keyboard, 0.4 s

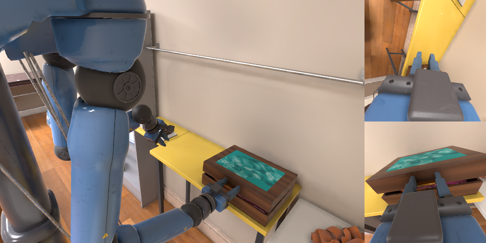R 195 592 632, 74 6 67, 67 1 -74, 50. L -80 509 829, 31 82 47, 46 -57 69, 20. Base. Camera 693, 0 44 90, 100 -1 0

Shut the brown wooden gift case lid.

R> a1 f9 s1 i1 l1 x5
